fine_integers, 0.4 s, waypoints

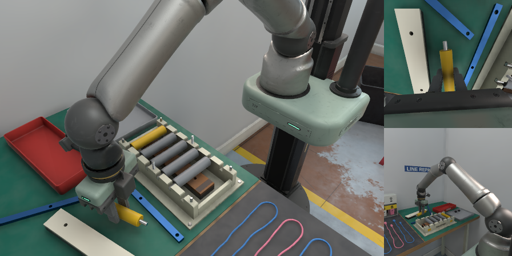R 664 39 42, -1 0 -100, -93 -36 1, 23. Base. Camera 786 392 539, -52 -57 -64, -73 68 -1
66432,3936,4163,25841,-17821,-97,2274,0,0,0

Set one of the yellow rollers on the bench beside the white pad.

66470,3971,3399,25883,-17769,-81,46,2,15,0
